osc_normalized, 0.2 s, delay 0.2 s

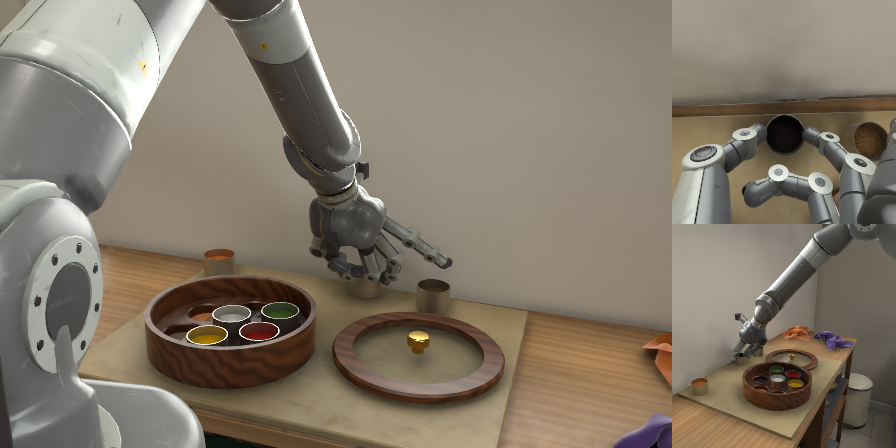R 816 -145 53, 50 -18 -85, -28 -96 4, 46, tips 0 -35 176, 30 126 155, 0 35 178, -30 -25 119. Base. Camera -248 -234 498, 94 12 -33, 14 -99 3

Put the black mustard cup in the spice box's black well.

[-0.031, 0.032, 0.089, 0.001, -0.003, 0.015, 0.59, 0.000, 0.000, 0.000, 0.000, 0.000, 0.000, 0.000, 0.000, 0.000, 0.000, 0.000, 0.000, 0.000, 0.000, 0.000]
